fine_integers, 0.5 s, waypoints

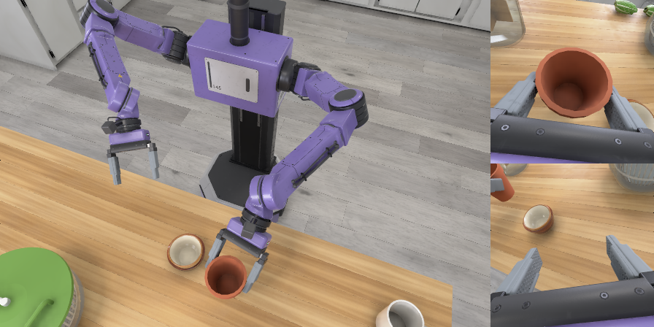R 625 -65 155, 67 42 -61, 46 -88 -10, 94. L 766 265 136, 80 -15 -58, -18 -98 0, 92. Camera 979 391 896, -55 -22 -81, -37 93 0
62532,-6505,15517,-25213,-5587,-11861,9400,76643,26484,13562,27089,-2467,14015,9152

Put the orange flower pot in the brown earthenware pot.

62488,-6524,15540,-25212,-5585,-11865,9400,72629,14739,13178,25659,-5534,13323,8154
